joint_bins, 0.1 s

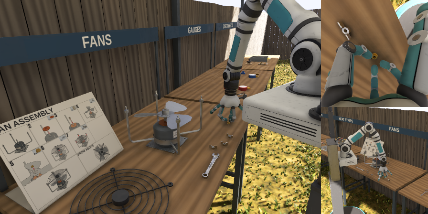R joints 17 43 119 0 19 -131, 477 -130 19, 0 0 -100, -40 92 0, 28, tips 0 -22 132, 112 -36 130, 13 17 132, -13 17 132, -113 -37 129. Torso joints 791. Base. Camera -227 779 526, 78 -51 -35, -57 -82 -6

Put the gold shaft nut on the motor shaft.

128 128 128 128 128 128 45 128 128 128 127 129 129 128 128 128 128 128 128 128 128 128 128 128 128 128
